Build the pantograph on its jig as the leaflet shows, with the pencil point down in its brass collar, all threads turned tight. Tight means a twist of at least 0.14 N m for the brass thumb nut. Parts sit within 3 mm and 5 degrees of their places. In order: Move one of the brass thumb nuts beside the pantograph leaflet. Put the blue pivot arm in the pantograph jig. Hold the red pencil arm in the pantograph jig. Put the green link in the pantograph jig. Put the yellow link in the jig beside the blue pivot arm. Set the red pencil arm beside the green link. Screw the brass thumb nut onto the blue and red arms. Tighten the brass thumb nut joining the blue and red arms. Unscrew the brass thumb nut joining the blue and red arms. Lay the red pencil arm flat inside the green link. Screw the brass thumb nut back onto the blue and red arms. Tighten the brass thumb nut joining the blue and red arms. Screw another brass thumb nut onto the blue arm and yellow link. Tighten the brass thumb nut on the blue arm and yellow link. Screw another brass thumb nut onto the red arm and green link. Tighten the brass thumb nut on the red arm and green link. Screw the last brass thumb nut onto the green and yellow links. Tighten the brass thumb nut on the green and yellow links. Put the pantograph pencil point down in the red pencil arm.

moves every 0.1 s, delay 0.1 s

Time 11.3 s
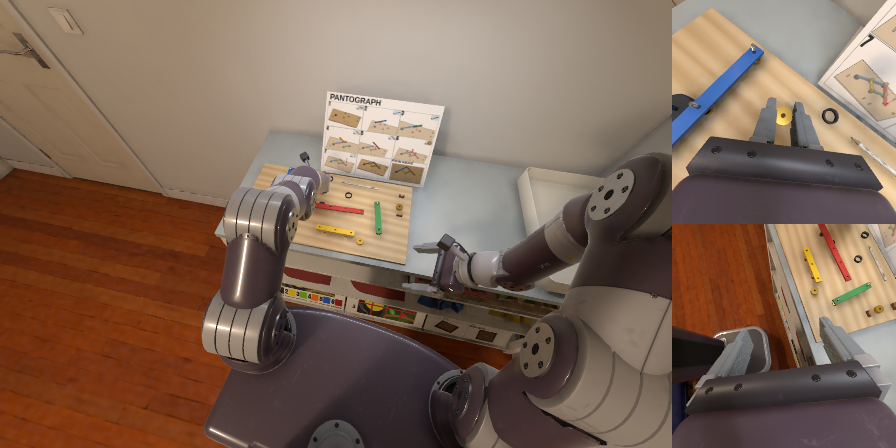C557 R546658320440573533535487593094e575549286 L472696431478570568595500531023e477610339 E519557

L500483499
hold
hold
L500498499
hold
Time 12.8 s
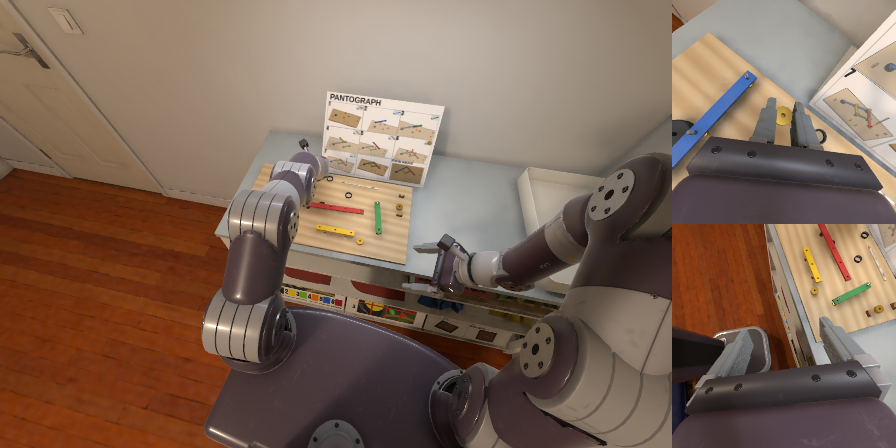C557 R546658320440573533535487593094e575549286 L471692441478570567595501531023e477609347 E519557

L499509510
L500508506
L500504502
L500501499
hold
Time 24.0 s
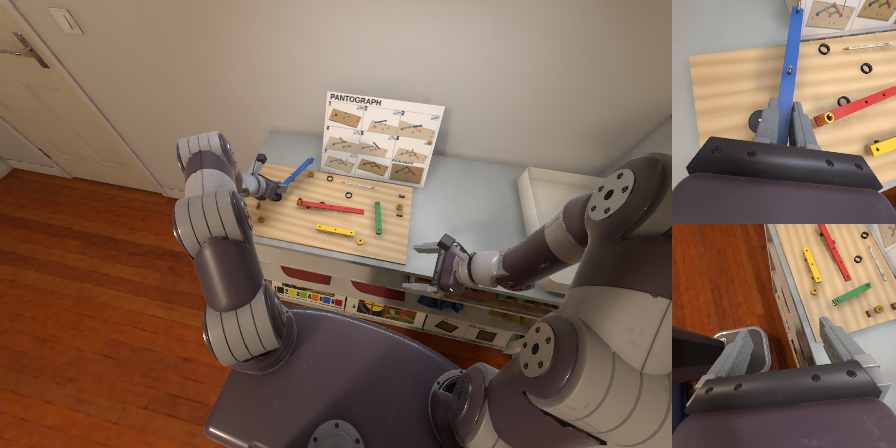C557 R546658320440573533535487593094e575549286 L450689414542571557580501440019e440589344 E519557

L508499511501522500500
L508499510501522500500
L508499510501521500500
L507501508501519500500
L505510505500513500500
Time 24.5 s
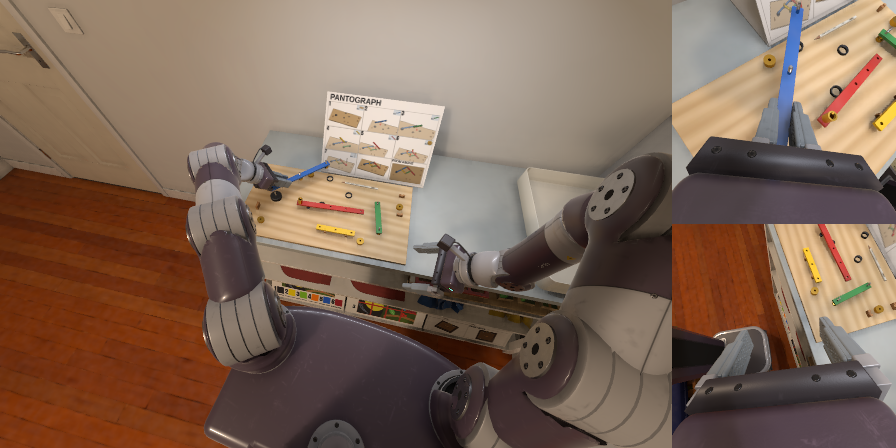C557 R546658320441573533535487593094e575549286 L453689419560571536550501414019e438601349 E519557

L502517502500507499500
L501515500
L500507499
L501501499
L501500499
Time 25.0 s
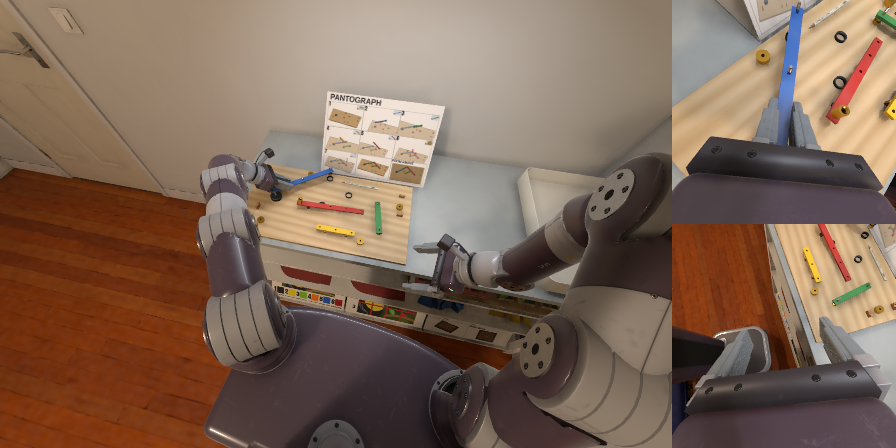C557 R546658320441573533535487593094e575549286 L454695420564571530542501409019e438615349 E519557

hold
hold
hold
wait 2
L501498498
hold
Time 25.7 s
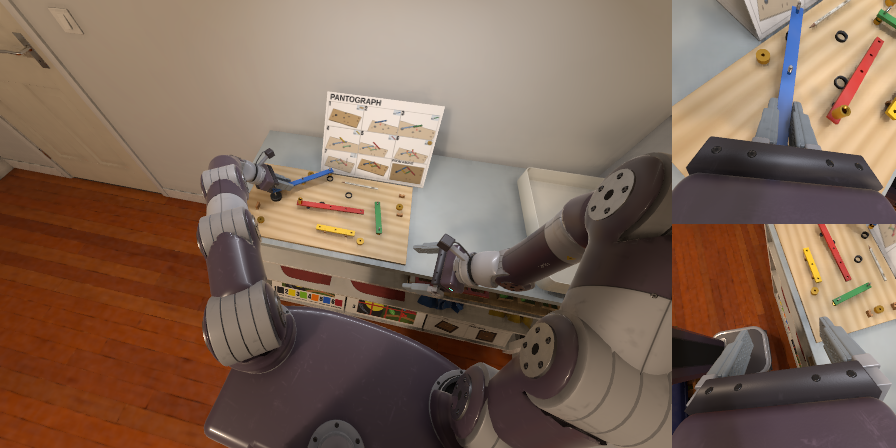C557 R546658320440573533535487593094e575549286 L454696421564571530542501409019e438616350 E519557

hold
L501498499
hold
L501499499
L500504499
L500510499
L500514499501500501500
L501515498
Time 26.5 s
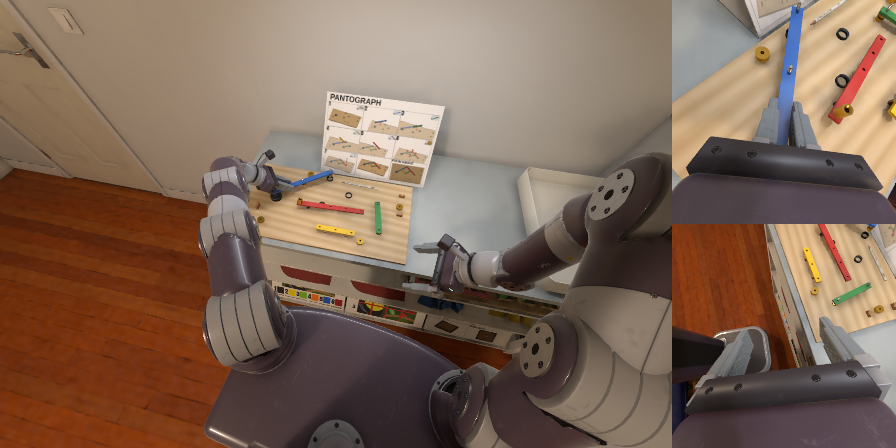C557 R546658320440573533535487593094e575549286 L454698421564571530542501409019e438619349 E519557

L501509499
L501502499
L501499499500500500500
hold
hold
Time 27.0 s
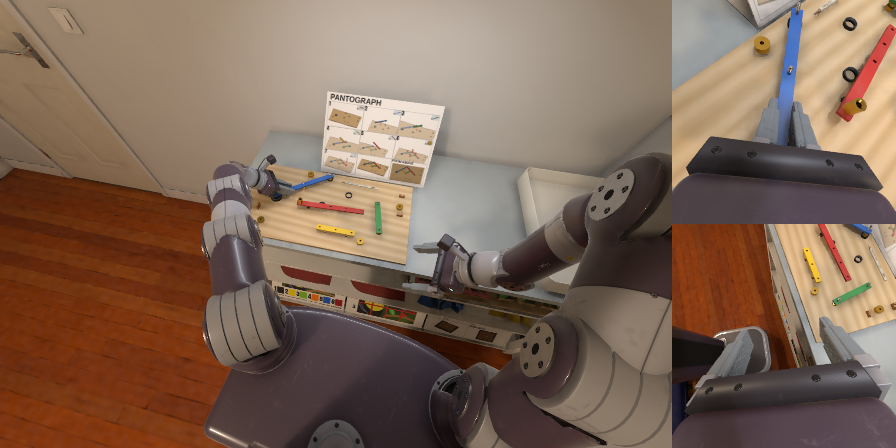C557 R546658320440573533535487593094e575549286 L454702421563571530542502409019e438623349 E519557

L501499499500500500515
hold
hold
hold
L501496498
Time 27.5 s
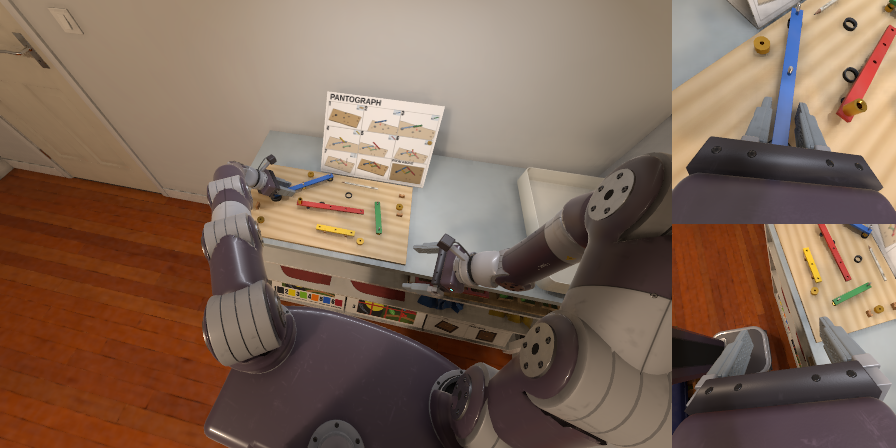C557 R546658320440573533535487593094e575549286 L454702421563571530542501409034e438624349 E519557

L501486499
L501475498
L502467493
L504466486
L508473476
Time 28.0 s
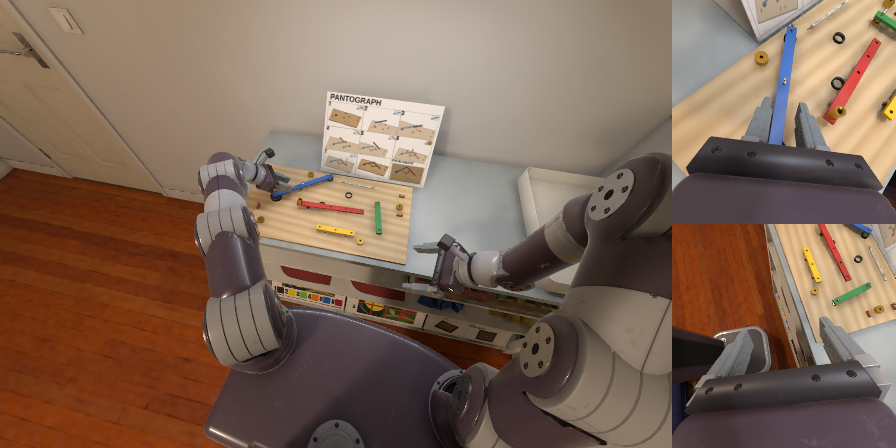C557 R546658320440573533535487593094e575549286 L455693419563571531542502409034e438613349 E519557

L512481467
L514486462
L514487461
L514487461
L514487462
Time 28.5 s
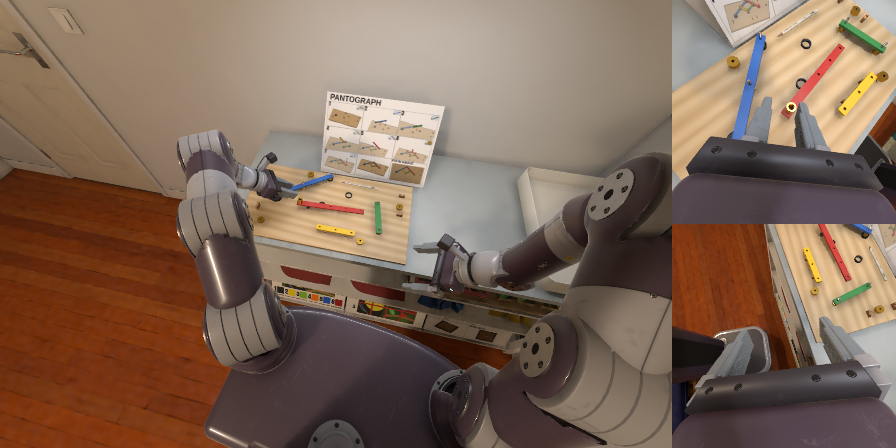C557 R546658320440573533535487593094e575549286 L461684403563571531542502409034e439590346 E519557

L512488465
L510490471
L507494482
hold
hold
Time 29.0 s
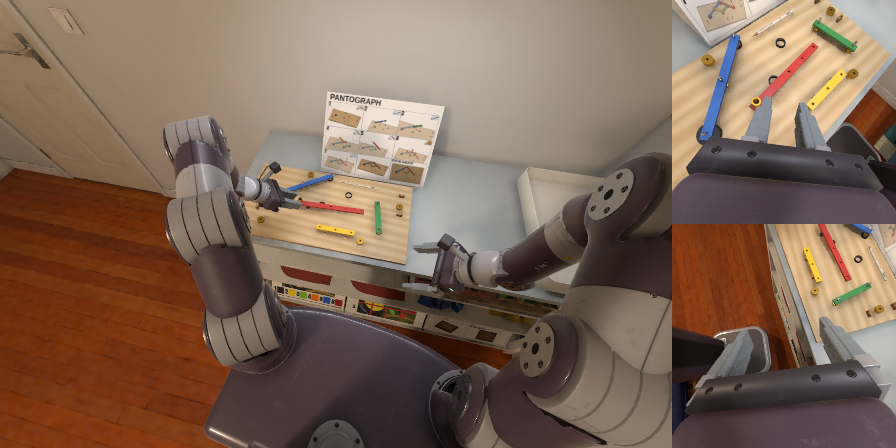C557 R546658320440573533535487593094e575549286 L466680390564571531542502409034e441578340 E519557

L500499499
hold
hold
B503502501
B510509504
B521519509
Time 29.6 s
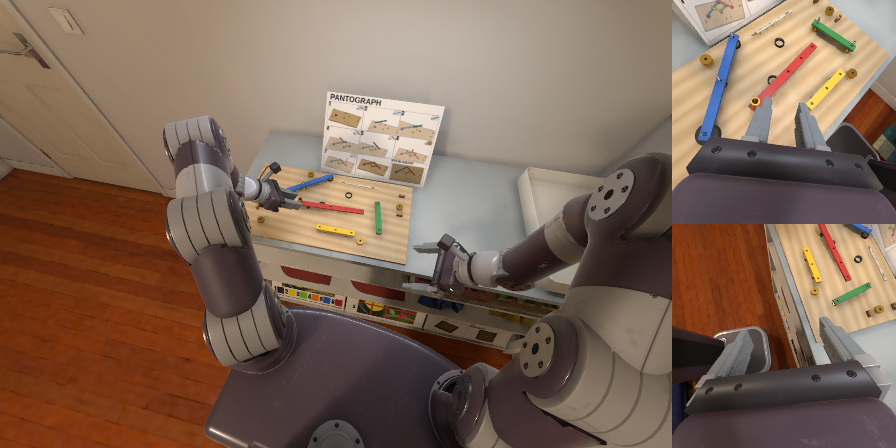C557 R546658320440573533535487593094e575549286 L466679390564571530541501409034e441578341 E519557

L498502503499500500500 B531529514
L497503504 B539536518
B544540520
B546541520
B543539519
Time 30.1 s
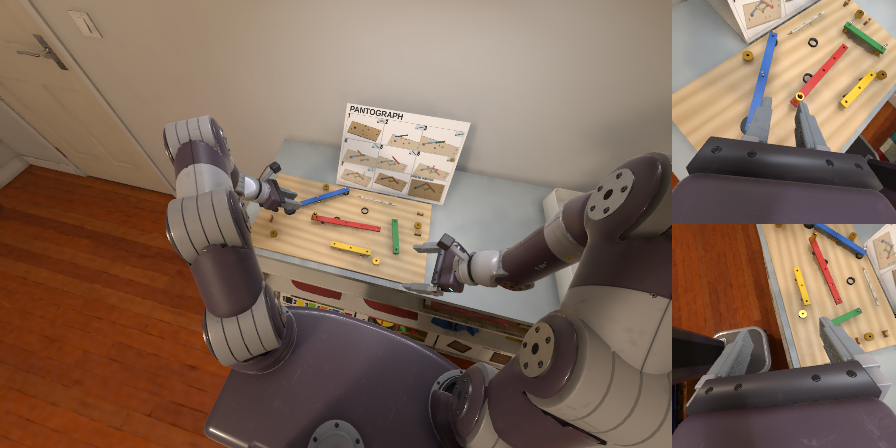C557 R546658320440573533535487593094e575549286 L466680389564571530542501409034e442578340 E519557

B538535517
B530527513
B520518509
B509508504
hold
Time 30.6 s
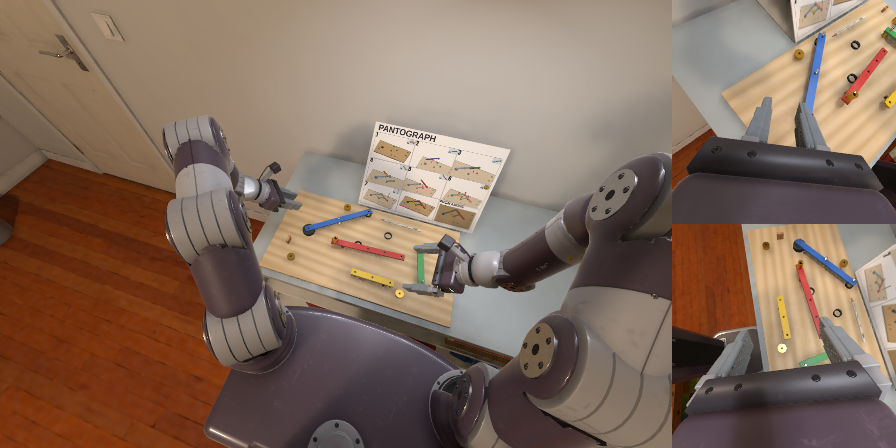C557 R547658319441574533535487593094e576549284 L466680388564571529541500409034e442578338 E519557

hold
hold
hold
hold
hold
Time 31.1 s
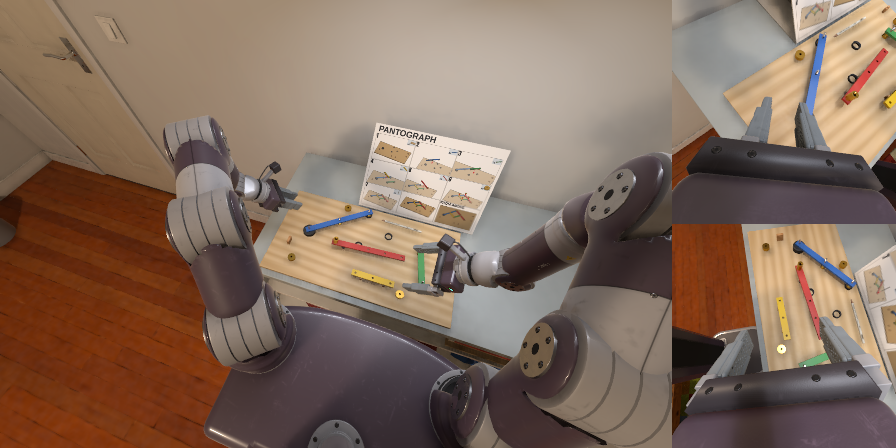C557 R546658320440573533535487593094e575549286 L466680390564571530541501409034e441578341 E519557

hold
L501498498
hold
hold
R513509495497501492460
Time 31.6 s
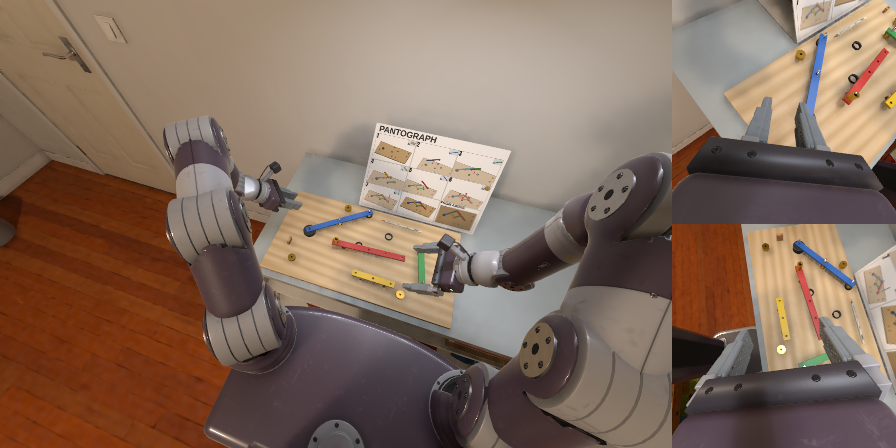C557 R546658320440573533535487593094e575549286 L466680389564571530541501409034e441578340 E519557

R528520489493502484460
R544527482490503475462
R557529478487504469500
R566524474486504466500
R570517472485504465500
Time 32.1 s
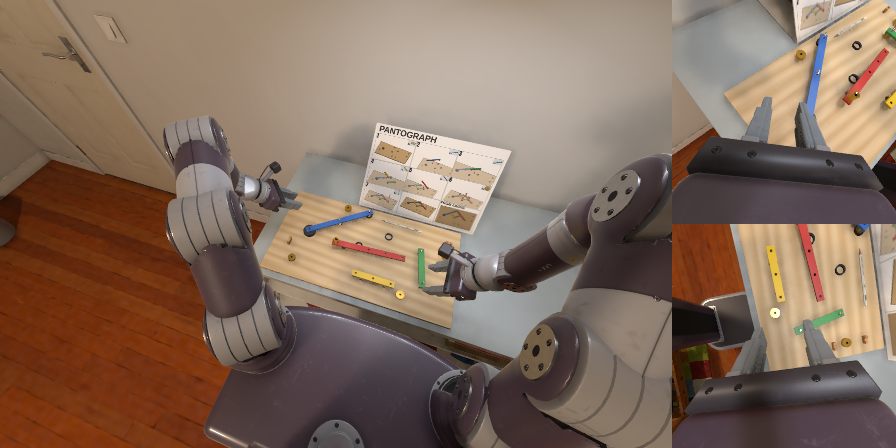C557 R563669314467591524535488593052e575549285 L466680389564571530541501409034e441578340 E519557

R571506470485505464500
R568498473486507464500
R552495493492516471500
R532496517501526480500
R516498533508533486500
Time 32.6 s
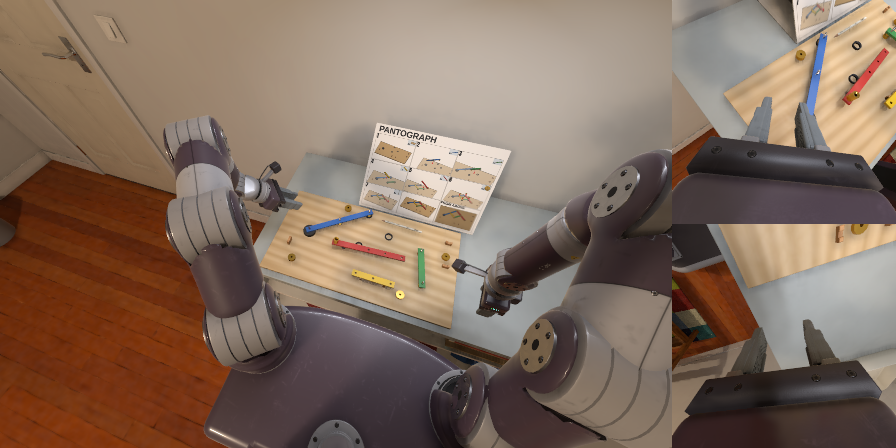C557 R596672304524597503541487590052e575549287 L466680390564571530541501409034e441578340 E519557

R507500540513535489500
R501501541515535491500
R497501540516534492500
R492502539518534493500
R488503537519534494500
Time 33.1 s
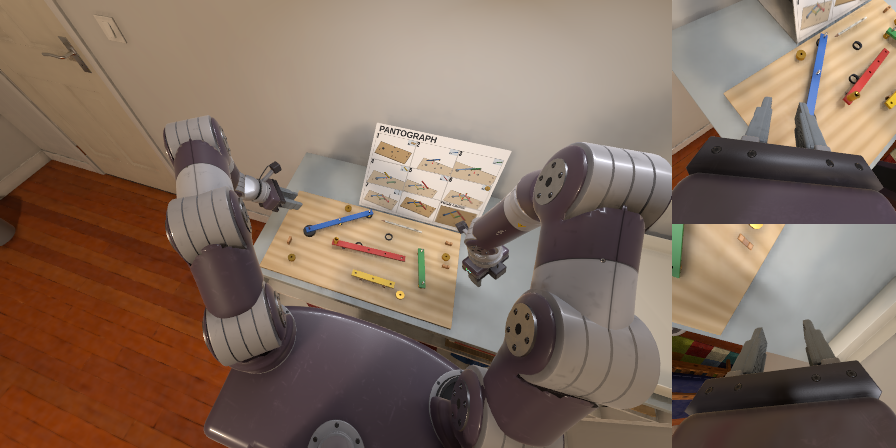C557 R599673323543590501580462547052e569556298 L466680389564571530542501409034e441578340 E519557

R483505534519533495500
R479506532519533495500
R475507530519533496500
R472507527519533497500
R469509524520532497500
